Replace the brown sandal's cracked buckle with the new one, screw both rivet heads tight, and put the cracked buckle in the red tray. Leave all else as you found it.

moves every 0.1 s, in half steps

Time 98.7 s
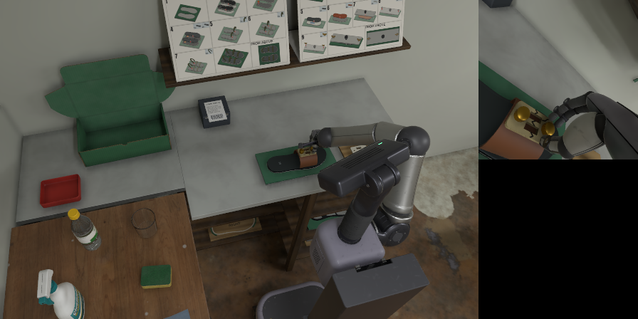C553 R578794485500600500515500599021t512522605i520556606m505556605r492534555e626707422

R496500500500640500500e376510506
R495500498500640500500
R496502497500638500500e402540533
R496502497500638500500
R496502497499636498500e433558549
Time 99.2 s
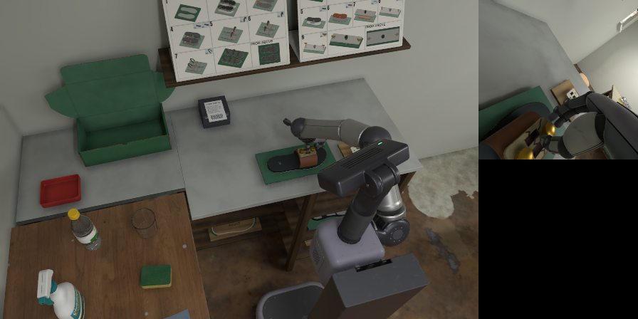C553 R578794486499600500593501536021t512522605i520556606m505556605r492534555e602713426

R496502497499624498500
R499500498499604498500
R499500498500570500500
R501498497500536500500
hold
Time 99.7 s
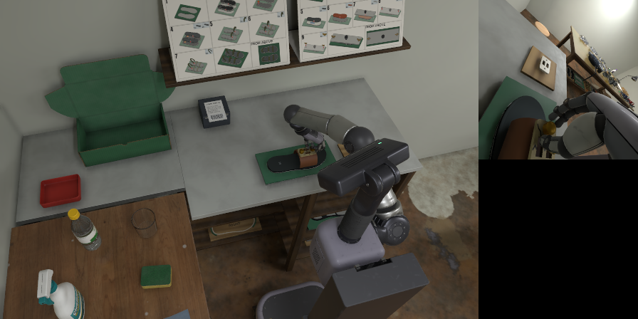C553 R578795486500600500597500477021t512522605i520556606m505556605r492534555e594722434

hold
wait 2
R500500500t500506500i500494500m500496500
R500500500500498500500
Rm500496501
R499500498500496500500t500502499i499498499m500500499
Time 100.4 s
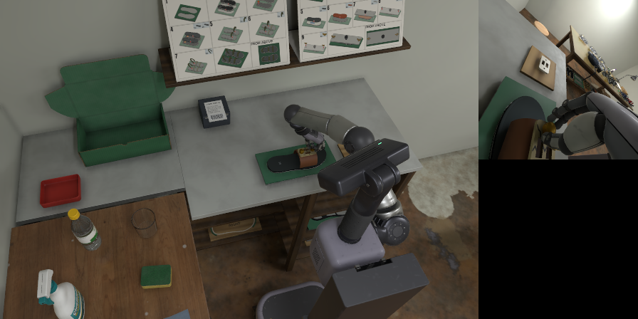C553 R578795486500600500597500478013t512527605i521552606m505553605r492534555e594722434

R499500498500496500500t501506498i499497499m500499499r500500499
R499500498500490500500t501509497i499496498m500498498r500500497
R499498498500468500500i499495498m500497499e510486488
R499498498500440500500t501509497
R501498497500406500500i499494498m500496499r500500498
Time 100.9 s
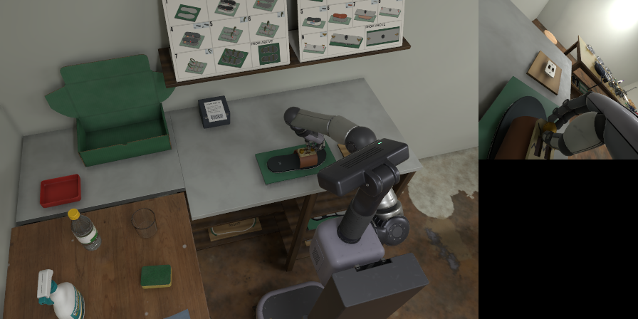C553 R578795486500600500600500495011t513528604i520552605m505553604r492534552e596720432

R501498497500382500500r500500498e545444455
R501498497500368500500t501510497r500500498
R499498498500362500500i499495499r500500498e581448460
R499498498500362500500
R499498498500362500500r500501498e610470479
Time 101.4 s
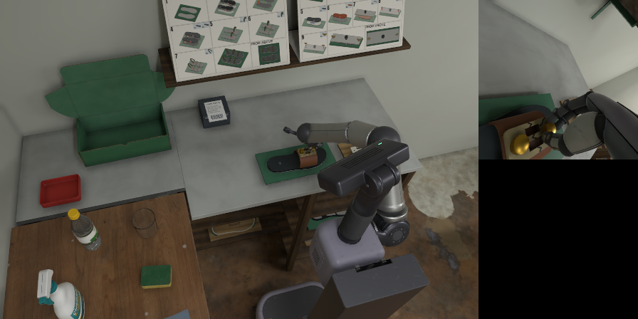C553 R578795486500600500562500578011t513528604i520551605m505552604r492534549e609709423

R499498498501360502500
R499498498501362502500e638506508
R499498498501366502500
R499500498500372500500t500510497r500501499e656562539
R499500498500380500500e655594552
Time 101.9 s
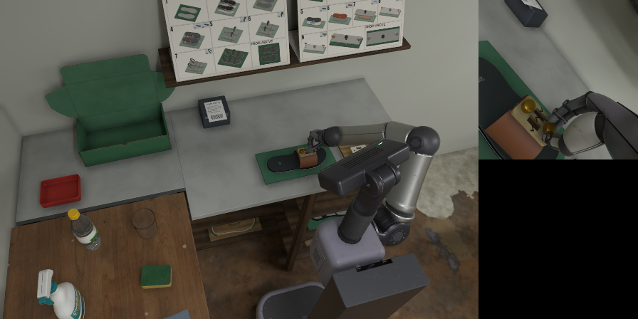C553 R578795485500600499466501594011t513528604i520551605m505552605r492535548e637711425

R500498500500388500500
R500498500501390502500
R500498500503388501500
R500500500503386501500
R501500502502378499500
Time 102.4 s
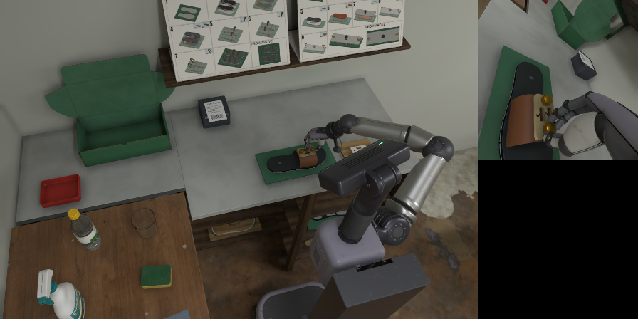C553 R578795485501600500408501538011t512528604i520551605m505552605r492536547e660736437

R500500500500370500500
R500498500499362503500
R497500499499358503500e419542562
R497500499501358502500
R496500500500360500500
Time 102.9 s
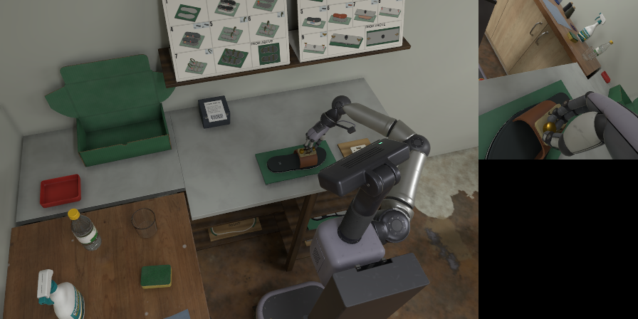C553 R579795486500600500418500443011t512528604i520552605m505552605r492536547e648748450

R495498498500372500500
R496498497500390500500
R496498497500424500500
hold
hold
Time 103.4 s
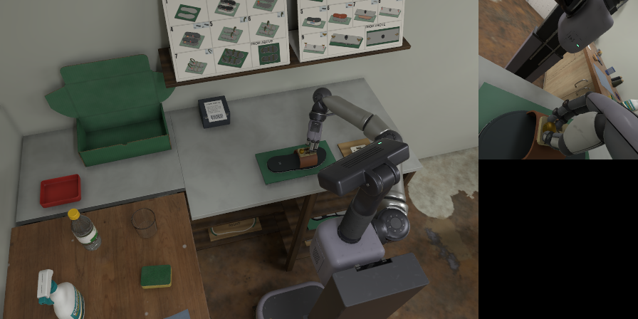C553 R578795486499600499476499403011t513528604i520552605m505552604r492536547e630750455

hold
hold
Rt500506498i500496499m500498499
Rt500501500i500499500m500499500
R498500496502502499500t500499500i500501500m500501500
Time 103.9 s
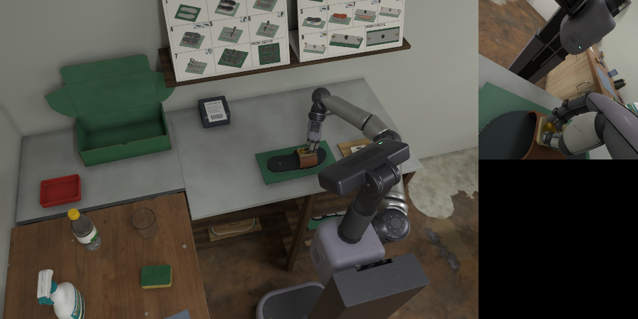C553 R578795486499600500477499403012t513527604i520552606m505552605r492536547e630750455

R498500496502508499500t500498500i499503500m500503500
R499498498502532499500t500497500i500504500m500504500e530504496
R499498498500562500500m500504500
R501496497500596500500i500502500m500501500
R501496497500618500500t500498500i500501500r500499503
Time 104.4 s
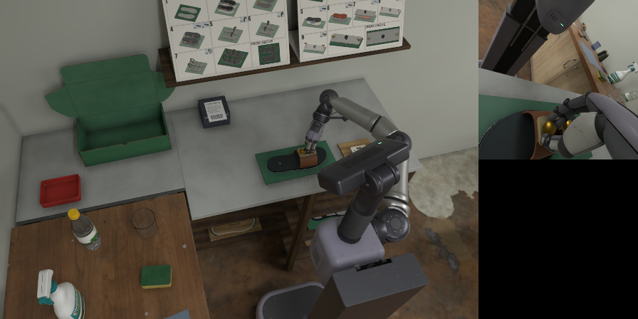C553 R578795486500600501441501419019t513524604i520556606m505556605r492536547e637750454

R500496496500632500500m500500501r500498505
R500496496499638503500r500498506e606476443
R500496496499640503500t500499500r500499505
R498496496501638502500e574460437
R496496496501632502500r500500502
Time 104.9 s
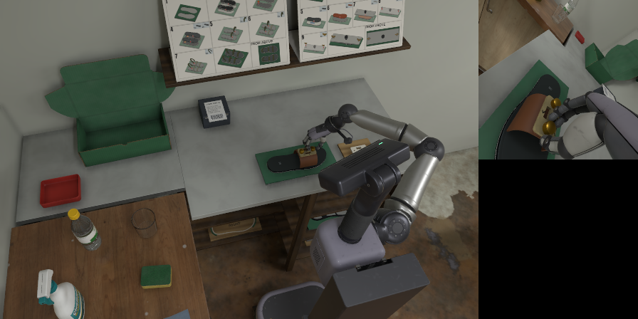C553 R579795486502600500400502509021t512523604i520556606m505556605r492534554e658743442

R495496494502624504500e506412441
R493496495502618504500
R496496496501614502500m500501500
R498498496499614503500
R502498499501616502500e344374424
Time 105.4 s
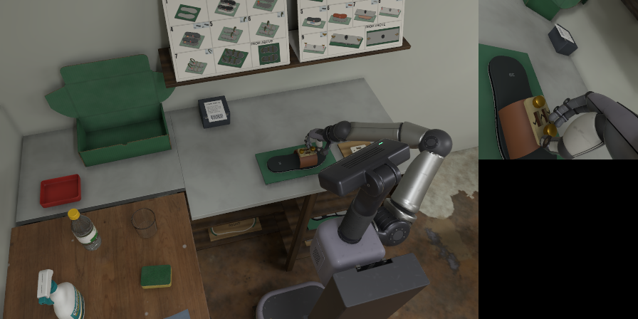C553 R578795485501600499442501582022t512522604i520556606m505557606r492534555e648718429

R501496502501620502500
R499496503503628501500
R498498501503634501500e345472463
R497498499503638501500
R497500499501640502500
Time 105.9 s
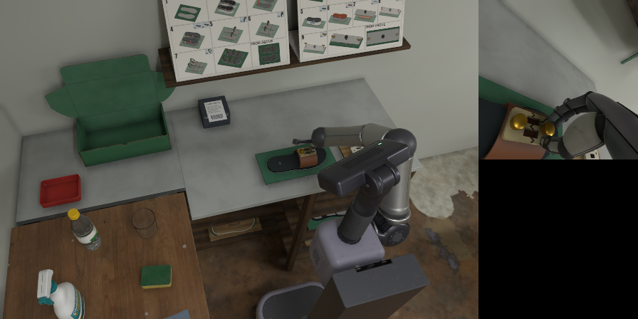C553 R578794486500600500535500594022t512522604i520556606m505557606r492534555e615706418

R497500499500640500500e394532521
R495502498500638500500
R495502498499638498500e423556547
R496502497499636498500
R498502496499624498500
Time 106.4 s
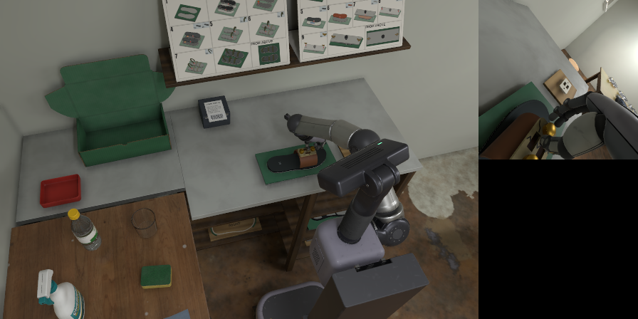C553 R578794486500600500599500517022t512522604i520556606m505557606r492534555e595715425

R498502496500604500500
R499500498500570500500e489536537
R499500498500536500500
hold
R501498497
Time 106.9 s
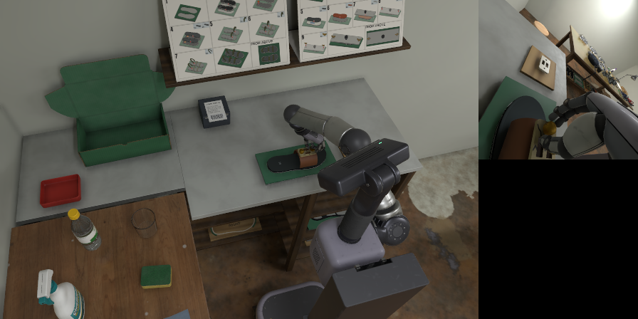C553 R578795486500600500597500477022t512522604i520556606m505557606r492534555e591722432

hold
hold
Rt500505500i500494500m500494500
R500500500500498500500
Rm500494500
R499498498500496500500t500501499i500498499m500499499
